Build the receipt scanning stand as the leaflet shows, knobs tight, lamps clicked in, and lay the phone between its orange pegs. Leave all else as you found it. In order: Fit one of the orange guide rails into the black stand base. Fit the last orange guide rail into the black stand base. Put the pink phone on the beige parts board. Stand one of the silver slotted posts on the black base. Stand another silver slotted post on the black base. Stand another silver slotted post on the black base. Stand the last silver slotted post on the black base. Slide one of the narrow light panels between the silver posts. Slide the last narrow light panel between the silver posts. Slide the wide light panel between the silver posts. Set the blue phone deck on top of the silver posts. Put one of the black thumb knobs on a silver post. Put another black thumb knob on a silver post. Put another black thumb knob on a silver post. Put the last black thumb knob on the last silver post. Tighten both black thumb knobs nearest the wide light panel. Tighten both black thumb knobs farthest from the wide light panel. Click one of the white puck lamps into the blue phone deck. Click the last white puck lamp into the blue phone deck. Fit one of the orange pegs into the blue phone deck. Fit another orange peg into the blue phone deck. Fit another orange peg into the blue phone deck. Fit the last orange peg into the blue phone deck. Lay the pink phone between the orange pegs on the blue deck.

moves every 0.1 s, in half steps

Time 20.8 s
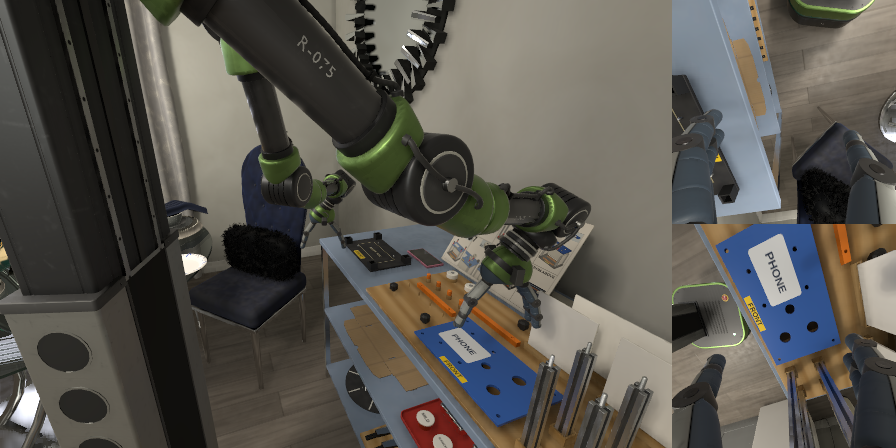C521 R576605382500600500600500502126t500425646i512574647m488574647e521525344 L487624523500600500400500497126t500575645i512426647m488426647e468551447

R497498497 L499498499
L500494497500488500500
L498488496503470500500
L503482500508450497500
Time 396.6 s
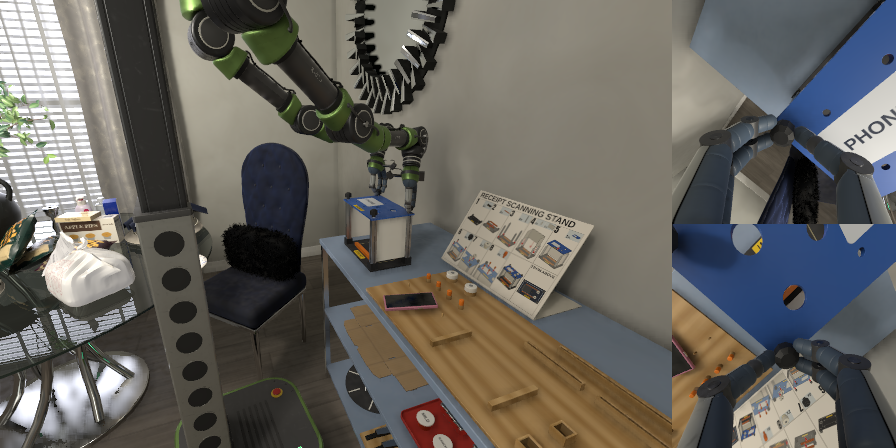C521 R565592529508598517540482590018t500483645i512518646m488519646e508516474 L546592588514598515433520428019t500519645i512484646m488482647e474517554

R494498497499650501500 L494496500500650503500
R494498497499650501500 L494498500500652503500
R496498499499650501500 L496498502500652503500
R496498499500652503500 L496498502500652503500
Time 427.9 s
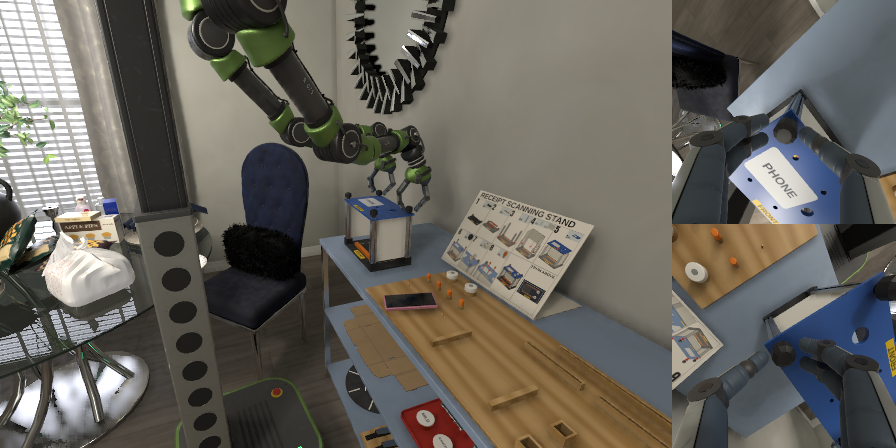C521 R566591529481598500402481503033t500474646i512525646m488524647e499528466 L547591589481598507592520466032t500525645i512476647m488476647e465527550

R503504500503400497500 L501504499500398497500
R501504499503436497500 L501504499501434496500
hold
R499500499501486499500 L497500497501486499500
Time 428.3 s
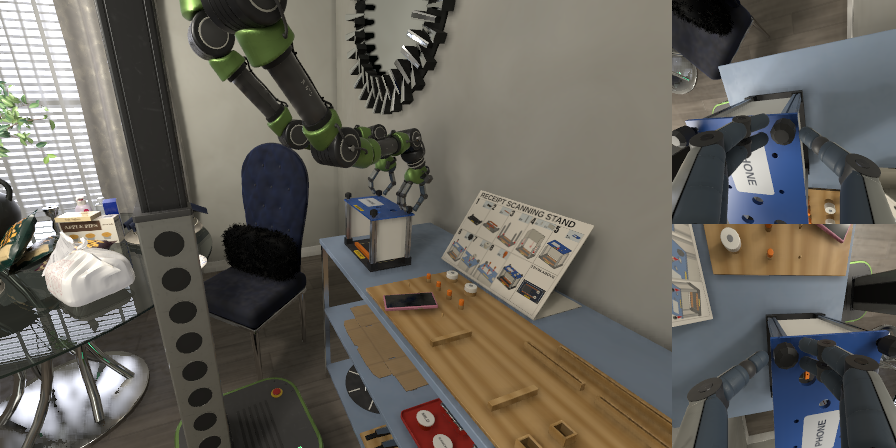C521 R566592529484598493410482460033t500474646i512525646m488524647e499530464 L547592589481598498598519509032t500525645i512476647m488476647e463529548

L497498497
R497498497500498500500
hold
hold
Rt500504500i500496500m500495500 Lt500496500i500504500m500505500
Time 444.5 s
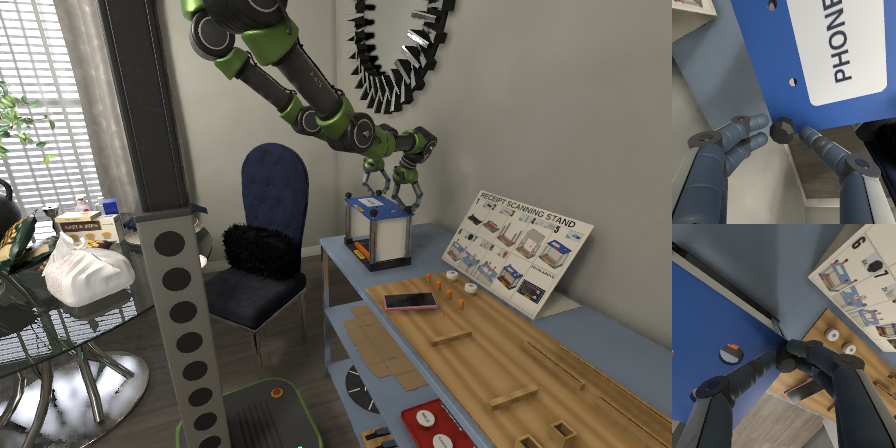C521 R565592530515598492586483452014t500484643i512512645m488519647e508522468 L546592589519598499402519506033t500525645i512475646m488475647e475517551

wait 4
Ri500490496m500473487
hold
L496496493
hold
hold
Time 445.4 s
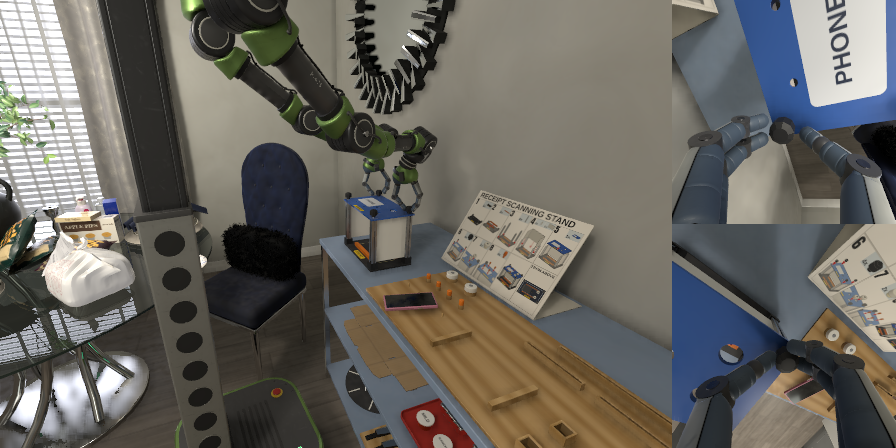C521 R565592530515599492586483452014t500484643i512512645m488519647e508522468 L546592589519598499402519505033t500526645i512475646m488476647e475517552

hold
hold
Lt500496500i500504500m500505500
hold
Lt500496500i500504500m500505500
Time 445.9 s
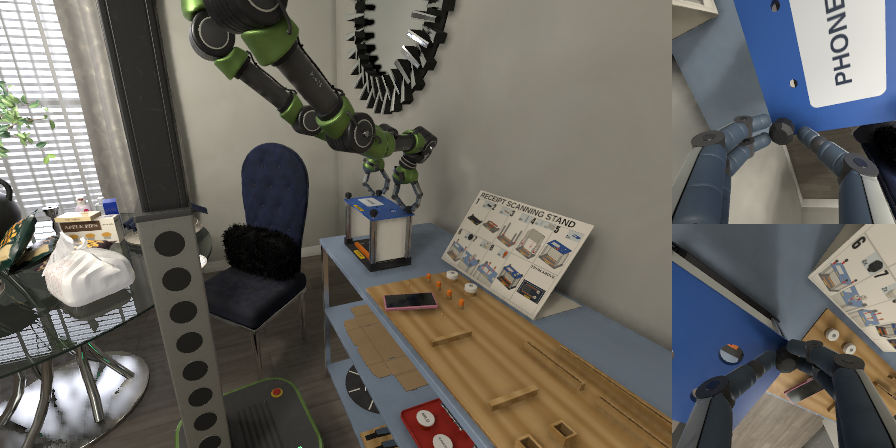C521 R565592530515599492586483452014t500484643i512512645m488519647e508522468 L546592588519598499402519505028t500523645i512478646m488479647e475517551

Rt500520491i500491497m500472487 Lt500496500i500504500m500505500
Lt500496500i500504500m500505500
Lt500496500i500504500m500506499
Lt500496500i500499500m500501499
Lt500492497i500506498m500507497
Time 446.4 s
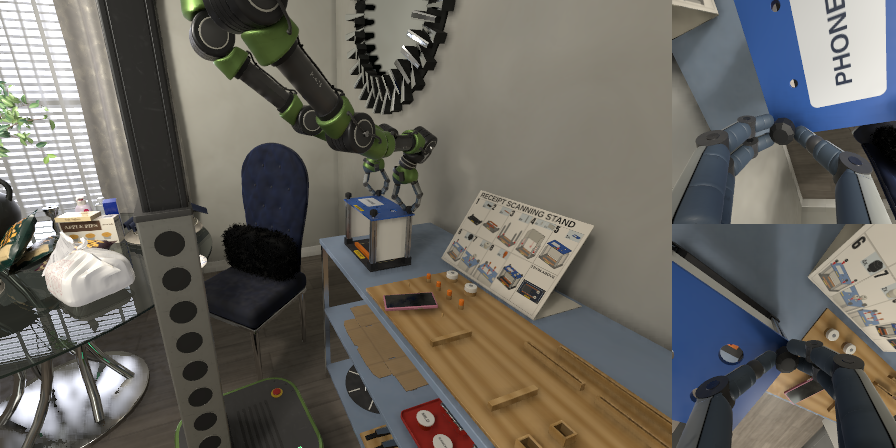C521 R565592530515599492586483452014t500484644i512512645m488519647e508522468 L546592588519598499402519505020t500518646i512480647m488483647e475517551

Lt500483492i500514495m500515494
Lt500476488i500521492m500521491
hold
Li500520492m500521491
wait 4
L497492497
Rm500472486
hold
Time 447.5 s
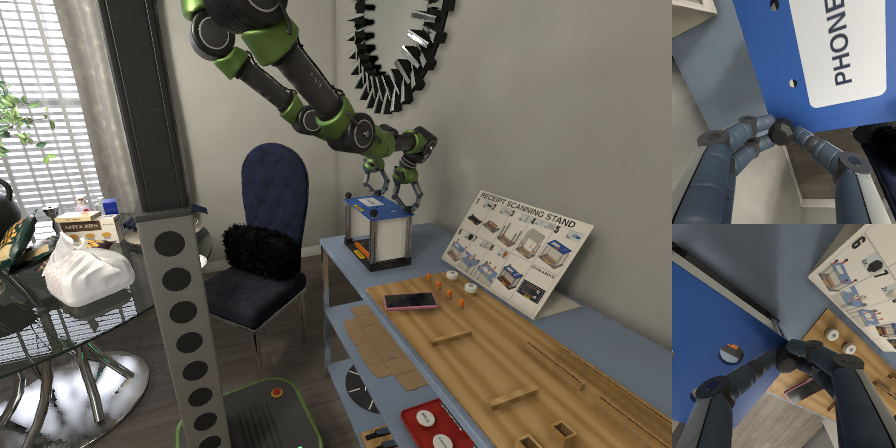C521 R565592530515599492586483452014t500484644i512512645m488519647e508522468 L546593588518598499402518505015t500516644i512482646m488485646e475517552

hold
L497494497501522499500
L497494497501548499500
L497496500501586499500
L499496501501608499500i500521491m500519492
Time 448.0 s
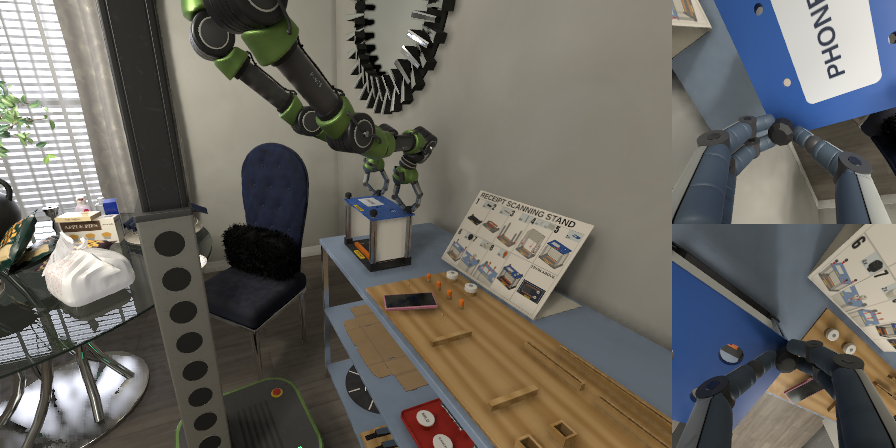C521 R565592530515599492586483452014t500484643i512512645m488519647e508522468 L546593589518598496405519523015t500516644i512482646m488486646e474518551

L497496500500592500500
Lm500516493
Ri500492497m500471485 Li500524489m500512494
L493498490500510500500
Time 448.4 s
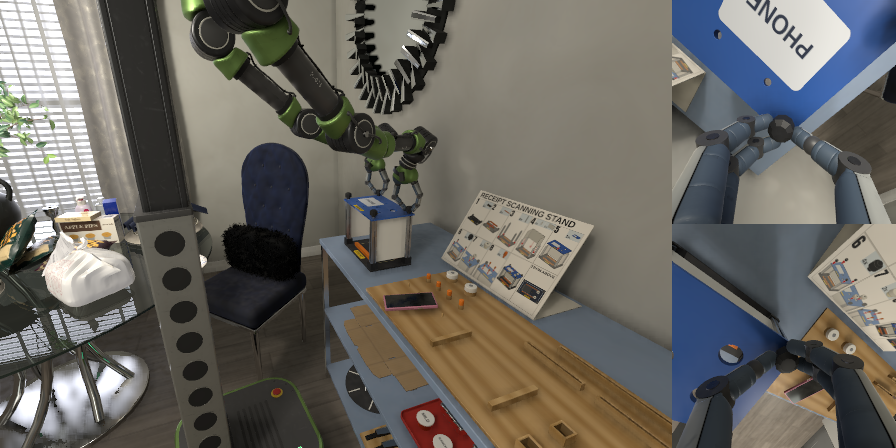C521 R565592530515599492586483452014t500484643i512511645m488519646e508522467 L546592590515598489420519557012t500514643i512480647m488490645e473520550

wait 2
Rt500515494i500494498m500477490 Lt500485494i500519493m500508497
Rt500505498i500498499m500492497 Lt500495498i500507498m500503499
Rt500499500i500501500m500501500 Lt500501500i500499500m500499500
Rt500498500i500502500m500502500 Lt500502500i500498500m500498500
Rt500497500i500503500m500502500 Lt500503500i500497500m500497500
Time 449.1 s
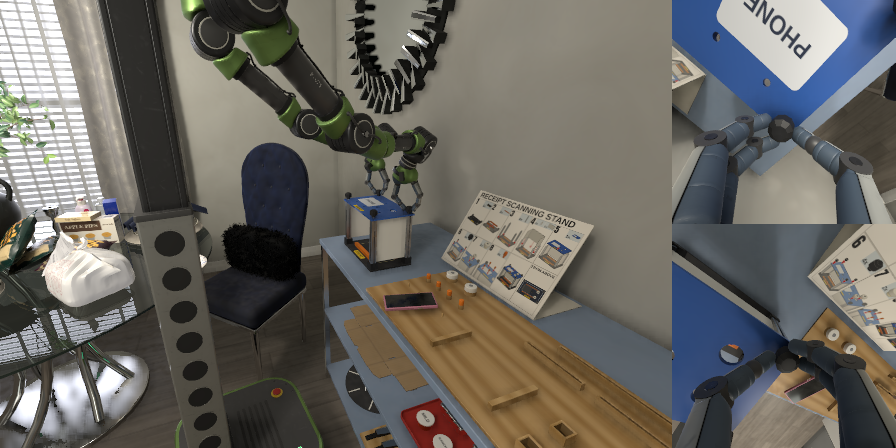C521 R565592530515599492586483452018t500483644i512513645m488522647e508522467 L546592590515598489421519559016t500516644i512478647m488489645e473520549

Rt500496500i500504500m500503500 Lt500504500i500497500m500496500
Rt500494501i500510501m500503500 Lt500507501i500496499m500488500
Ri500511501 Li500498499m500485501
Rt500496501i500510501m500499500 L494498492t500504501i500500499m500484501
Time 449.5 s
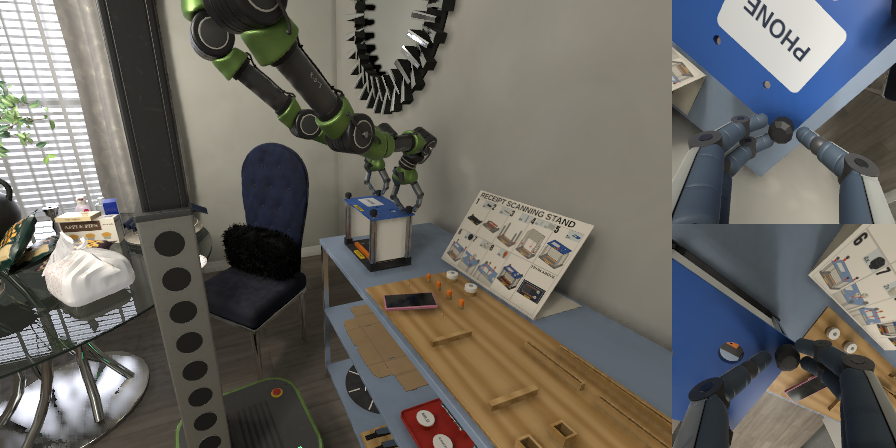C521 R565593529515599491586483452030t500477644i512522646m488525647e508522467 L546592589515598489421519559029t500523644i512474646m488479646e473520549

Rt500498501i500504500m500499500 L496498496t500502501i500501500m500492501
Ri500499500 Lm500500501
hold
Lt500501500m500504500
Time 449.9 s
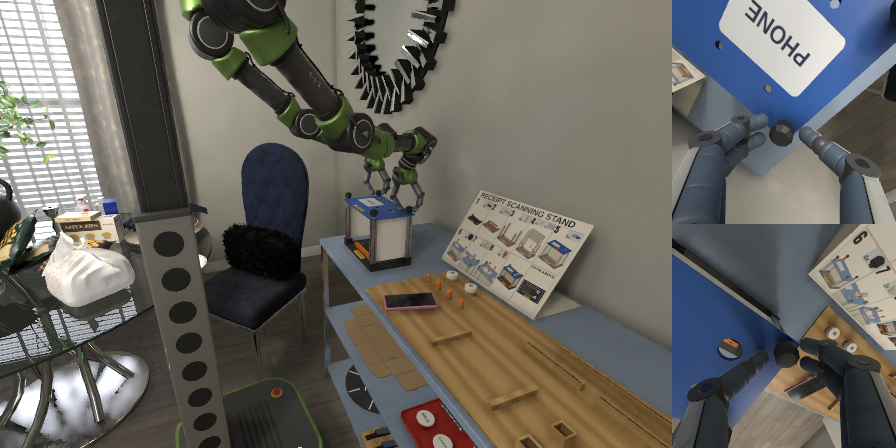C521 R565593529515599492586483452033t500475645i512525646m488525647e508522467 L546592589515598489421519559034t500525645i512475646m488473647e473520549

R499498499 Lm500502500
hold
hold
hold
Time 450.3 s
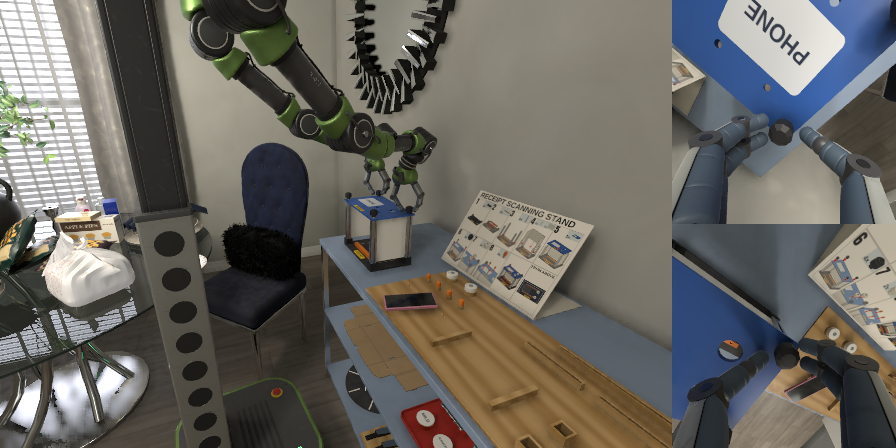C521 R565593529515599492586483452032t500475645i512524646m488525647e508522467 L546592589515598489421519559034t500526645i512475646m488475647e473520549

hold
hold
L499500499
L499502499
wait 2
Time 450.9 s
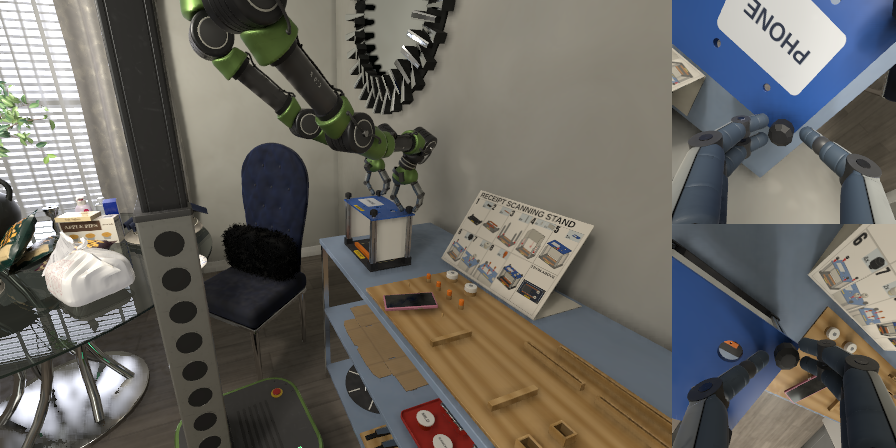C521 R565593529515599492586483452032t500475645i512524646m488525647e508522468 L546593589515598489421519559034t500526645i512475646m488475647e473520550

R498500496
hold
hold
R499492499 L497492497
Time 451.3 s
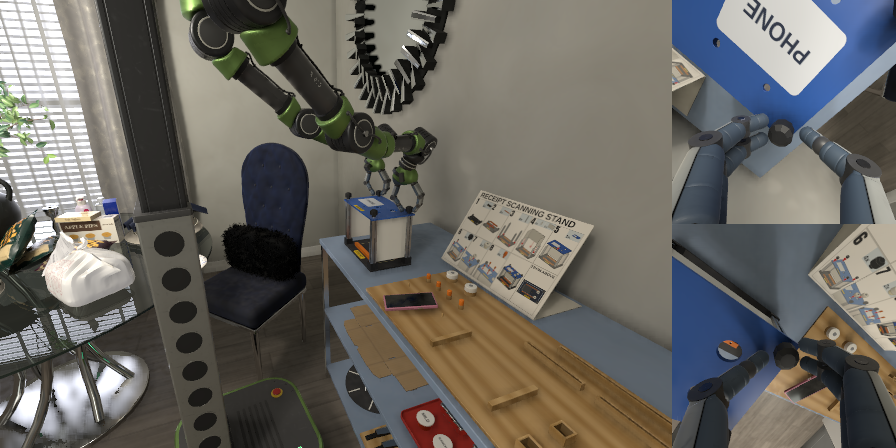C521 R565593529515599492586483452032t500475645i512524646m488525647e508522467 L546593589515598489421519559034t500526645i512475646m488475647e473520550

R499488499500496500500t500499500 L497486497500496500500
R497484497500478500500 L497484497500478500500
R496486496500452500500 L496486496501454499500
R496490493500414500500 L497490494501418499500
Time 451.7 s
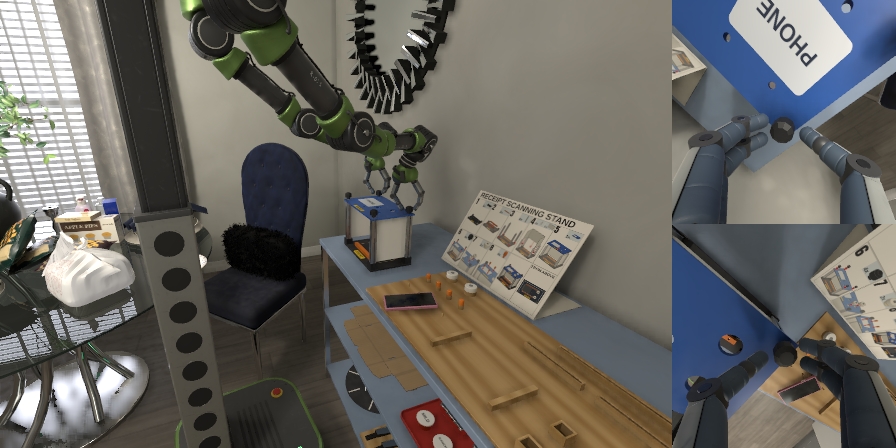C521 R565591529516599494592483465033t500474645i512524646m488525647e508521468 L546591589517598491414519548034t500526645i512475646m488475647e473520550

R497496492500384500500 L496494493500390500500
R497496492500362500500 L496496493500368500500
R498496493500352500500 L496498493499360501500
R497498492499348501500 L496498493499356501500
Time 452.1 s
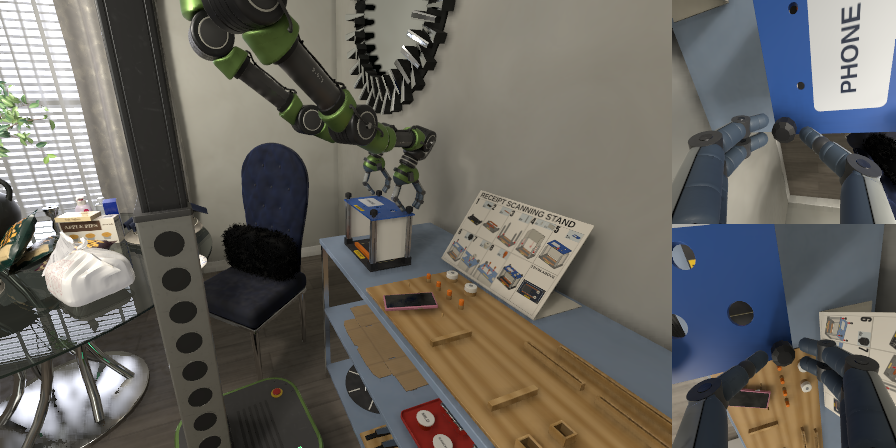C521 R566591529517598506593482533033t500474645i512524646m488525647e510517471 L546591588520598504403520484034t500526645i512475646m488475647e475517552

R497496492499348501500 L496496493500354500500
R497498492499346501500 L496496493500354500500
R498496493499346501500 L498496493500354500500
R500496494499346501500 L498496493497354500500
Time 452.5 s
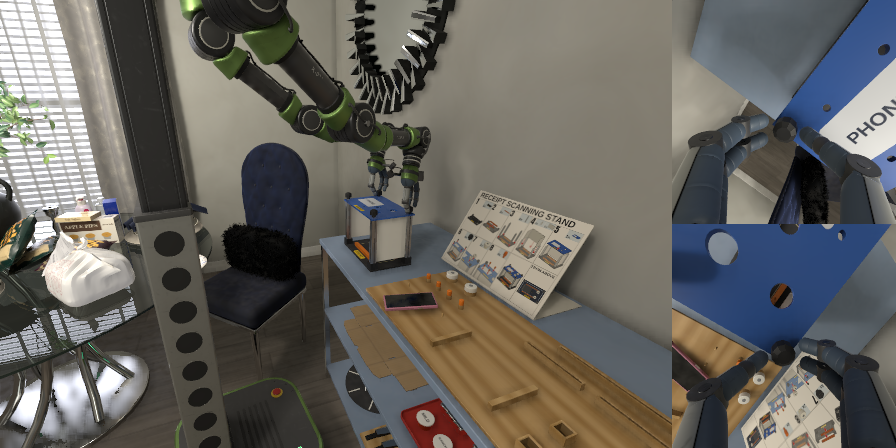C521 R566591528507598517539481590033t500474645i512524646m488525647e509516474 L546591588511598517442520421034t500526645i512475646m488475647e474517554

R500496494497346500500 L500496494497354500500
R501496496499346499500 L501494496499354499500
R501492496499346499500 L501492496499354499500
R501486496499346499500 L501486496499352499500
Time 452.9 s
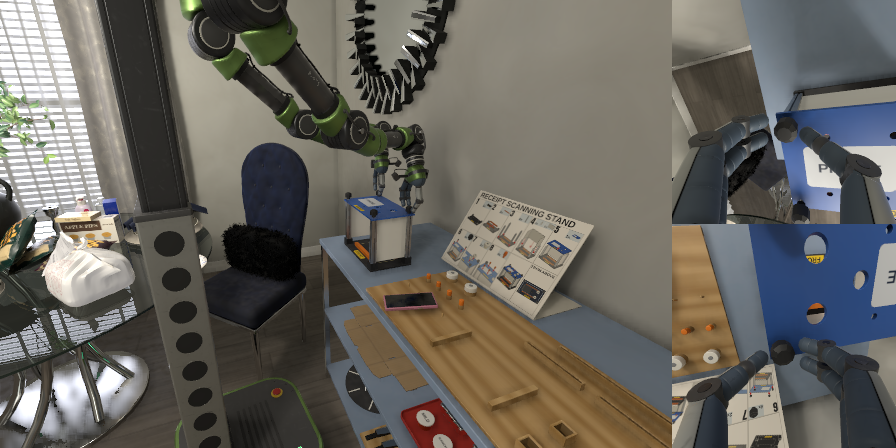C521 R566590529492598517461481590033t500474645i512524646m488525647e505520472 L547591588497598520514520403034t500526645i512475646m488475647e470521553

R500478497499346499500 L501478496499352499500
R501470499500346497500 L503468497499354499500
R500460500500348497500 L501460499500354497500
R501456501501348499500 L501454499500354497500
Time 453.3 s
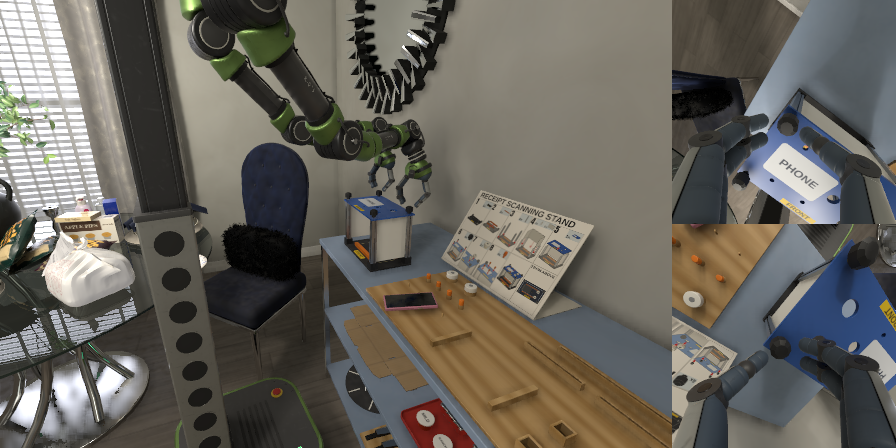C521 R566586529482598506408481534033t500474645i512524646m488525647e500526468 L547586588484598512579520442034t500526645i512475646m488475647e466525551

R501454501501350499500 L501454499500358497500
R501462499500370497500 L501462499500376497500
R501472499501394496500 L501472499500400497500
R501484499501432499500 L500484500501436499500
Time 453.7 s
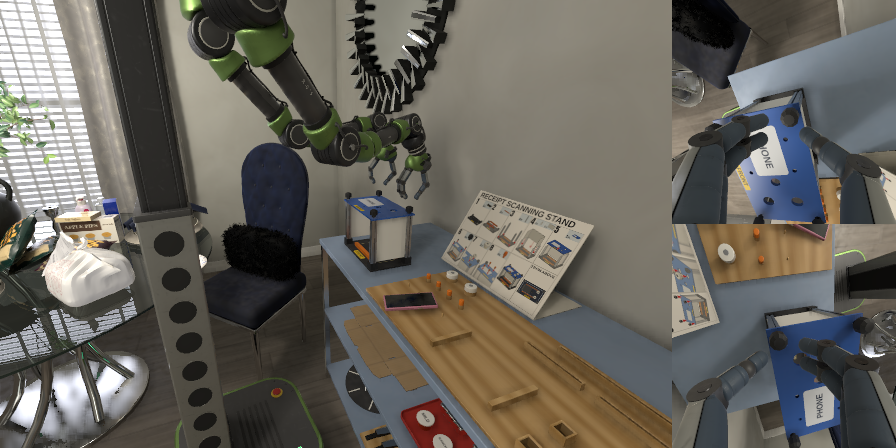C521 R566581529483598494407482468033t500474645i512524646m488525647e499530465 L547581588481598500598519501034t500526645i512475646m488475647e463528549

R501492499501464499500 L500492500501466499500
L499496499
R499496499
L497498497500498500500
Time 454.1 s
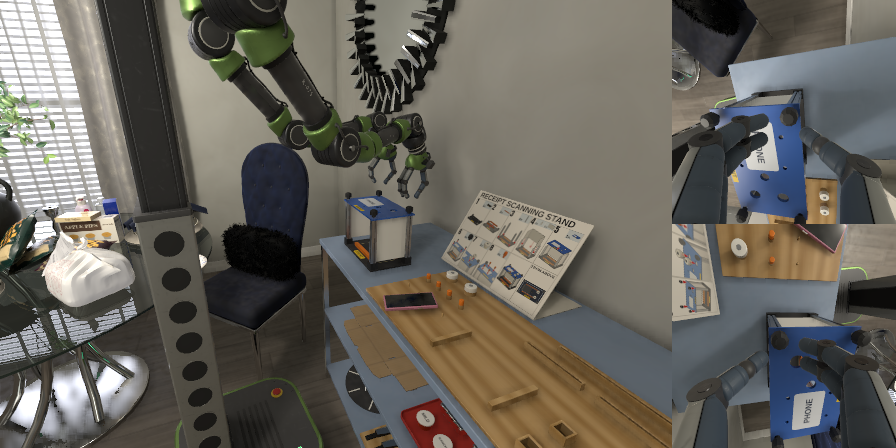C521 R567580529484598492411482459033t500474645i512524646m488525647e499530464 L547580589481598498598519510034t500526645i512475646m488475647e463529548

L497498497
hold
B499500500
B491498501
B477495503
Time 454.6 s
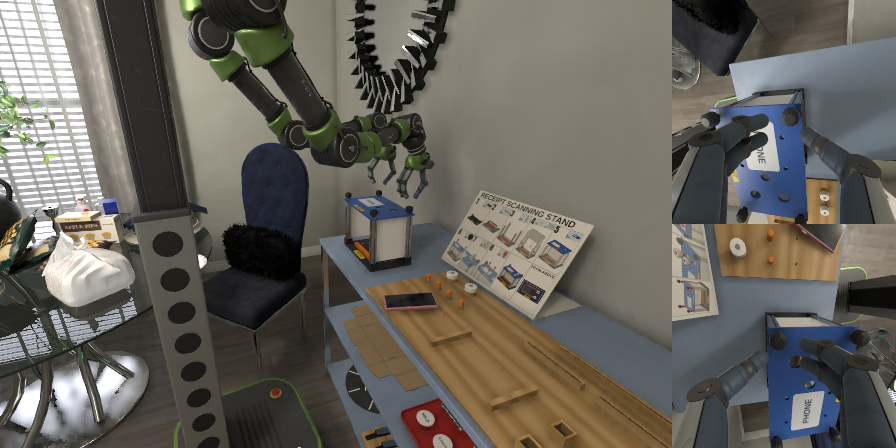C521 R565581529484598492411482459033t500474645i512524646m488525647e498530463 L546581588481598498597519511034t500526645i512475646m488475647e462529548

B462492505
B451490507
B445489507
B446489507
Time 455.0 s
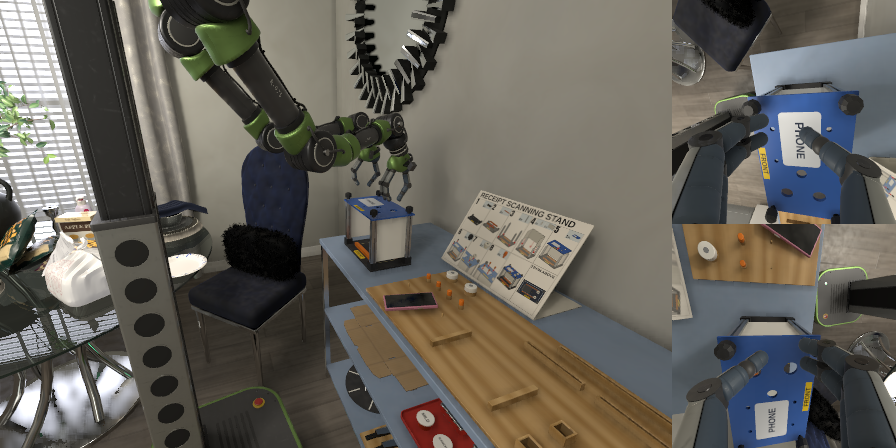C521 R549580520484598492411483457033t500474645i512524646m488525647e482531453 L529580579481598498597519512034t500526645i512475646m488475647e445530537

B455490506
B469493504
B486497502
hold
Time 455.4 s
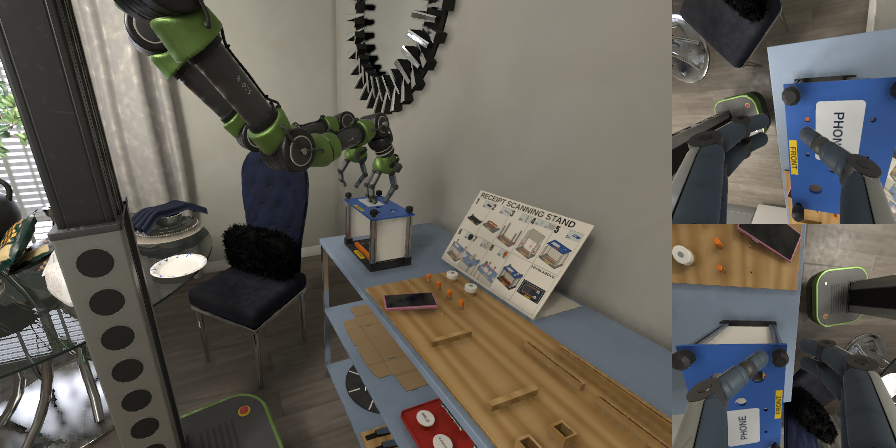C521 R536579511485599493412483456033t500474645i512524646m488525647e472529446 L515579570482598498597519514034t500526645i512475646m488475647e434528529

hold
hold
hold
hold
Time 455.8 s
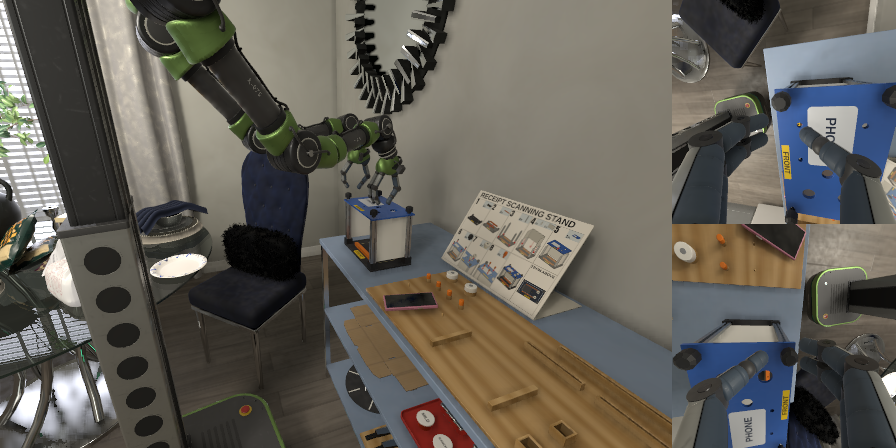C521 R539580513484598492412482456033t500474645i512524646m488525647e472530446 L518581572481598497597519514034t500526645i512475646m488475647e434529529

hold
hold
hold
hold
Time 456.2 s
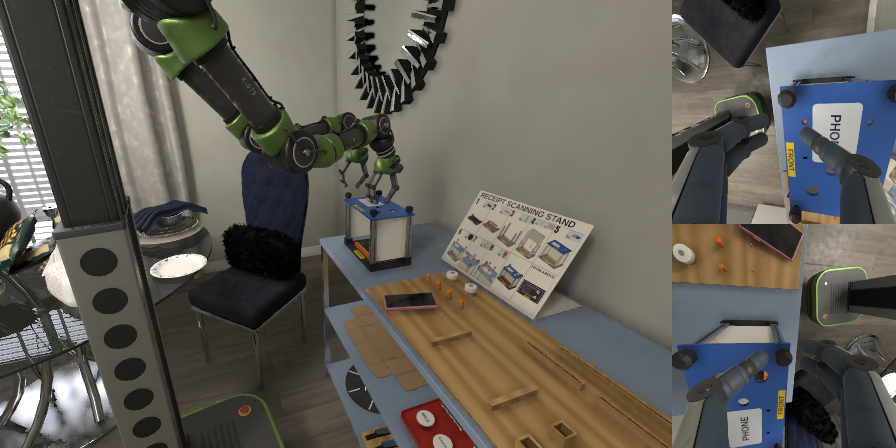C521 R538580513484598492412483456033t500474645i512524646m488525647e472530446 L517580571481598498597519514034t500526645i512475646m488475647e434529529

hold
hold
hold
R483494509500496500500t500498500i500502500m500502500 L489492512500496500500t500502500i500498500m500498500
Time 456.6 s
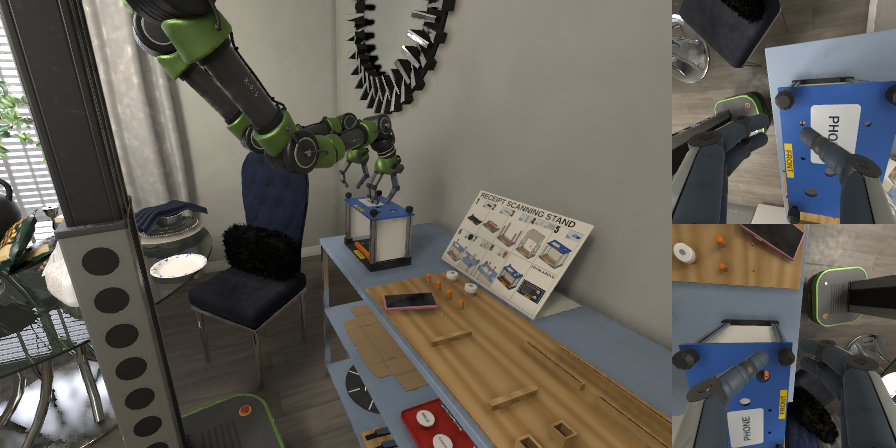C521 R538580513484598492412483456033t500474645i512524646m488525647e472530446 L517580572481598497597519514034t500526645i512475646m488475647e434529529

R472494524499492501500 L484492529500494500500
R470496532t500499500 L481494537500492500500i500499500
R473500529500492503500 L484500534
R481500520 L488500522
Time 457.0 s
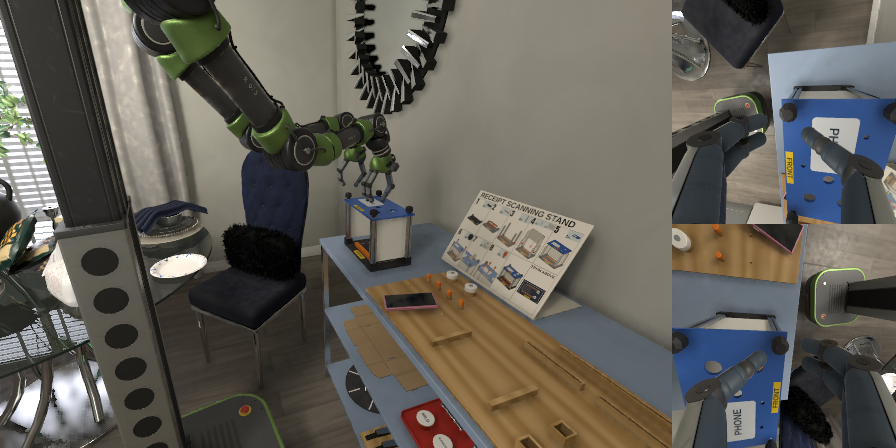C521 R534580517484598491414481453037t500472645i512526646m488526647e471529448 L515580577481598497597519517037t500528645i512474646m488473647e434528531

hold
hold
R497498494500500500500
hold
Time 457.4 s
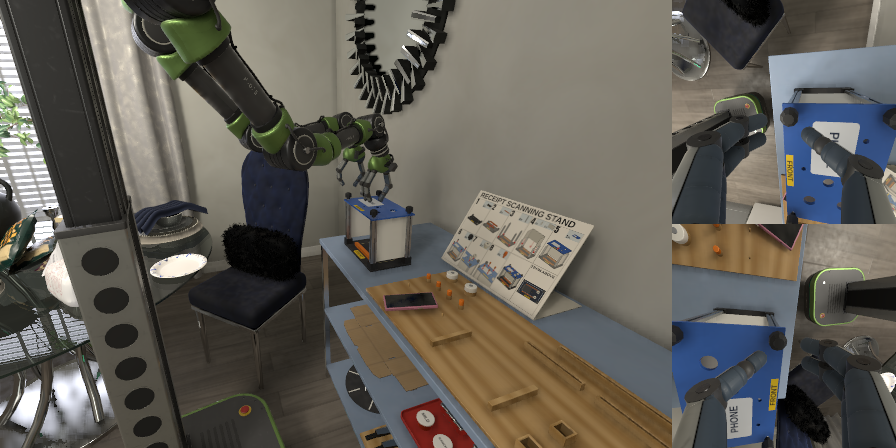C521 R533580518483598491414481452037t500472645i512526646m488526647e471529448 L514580578481598497597519517037t500528645i512474646m488473647e433528531

hold
hold
hold
R499498499
hold
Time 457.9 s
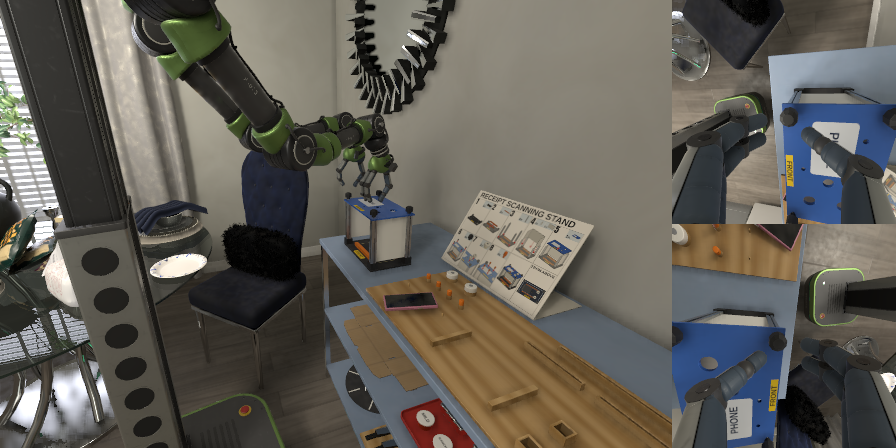C521 R533580518483598491414481452037t500472645i512526646m488526647e471529448 L514580578481598497597519517037t500528645i512474646m488473647e433528531

hold
R499508499t500502500i500499500m500498500 L497508497t500498500i500501500m500502500
R500518500t500507498i500495499m500494498 L497518497t500492498i500506499m500507498
R500532500t500503499i500498499m500497499 L497532497500498500500t500497499i500502499m500503499
R500540500t500508498i500494499m500494499 L497540497t500491497i500507498m500507498
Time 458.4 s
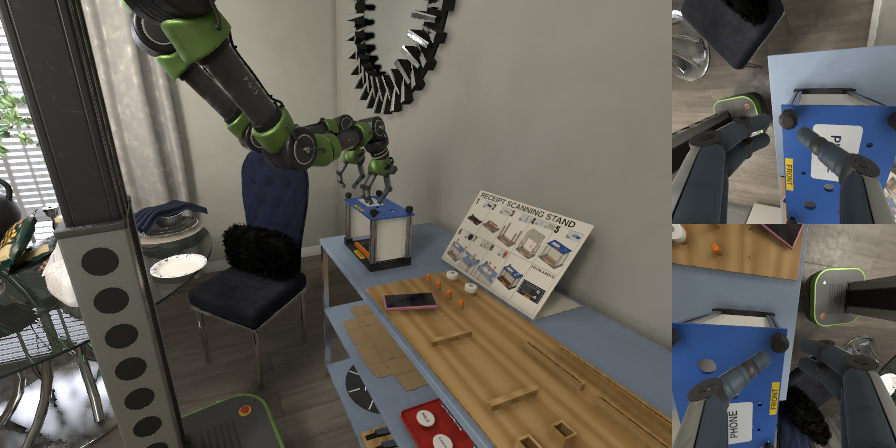C521 R533583519483598491414481452029t500477644i512523646m488523646e471529449 L514583578481598496597519518029t500523644i512477646m488478646e433528531

R499542499t500498501i500501501m500502501 L499542499t500503501i500499501m500498501
R499540499 L498540496t500504502
R498532496 L500532497
R498526496 L498526496
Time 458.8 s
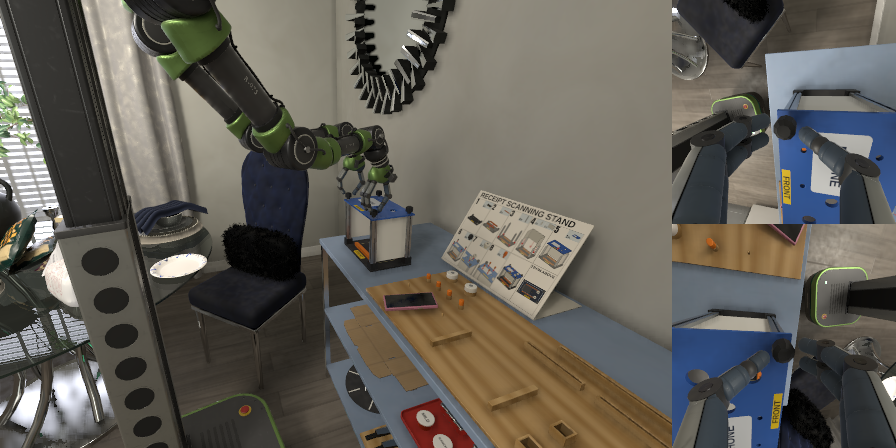C521 R533589519483598491414481452031t500476645i512524647m488524646e471529449 L514589578481598496596519518032t500525645i512477647m488476646e433528531

R498518496 L499516499i500499500
L497510497
R499506499
hold
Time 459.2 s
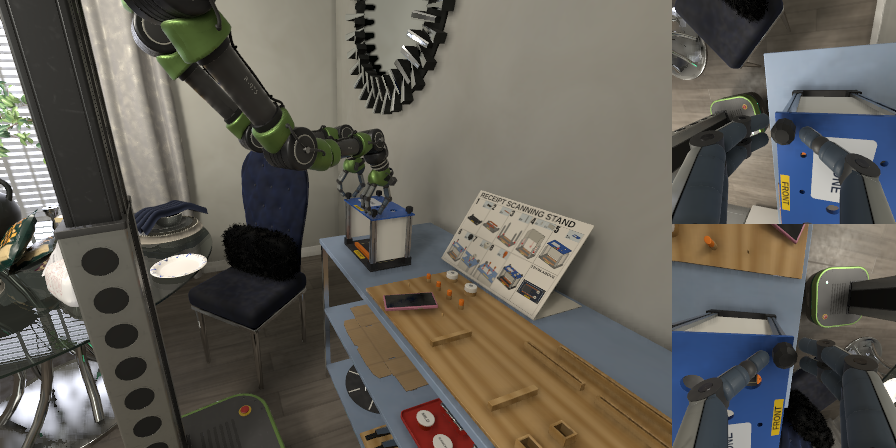C521 R533591519483598491414481452032t500475645i512524647m488524647e471529449 L514591578481598496596519518033t500525646i512476647m488476647e433528531

hold
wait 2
Rt500504500i500495500m500495500 Lt500495500i500505500m500505500
hold
Rt500504500i500495500m500495500 Lt500495500i500505500m500505500
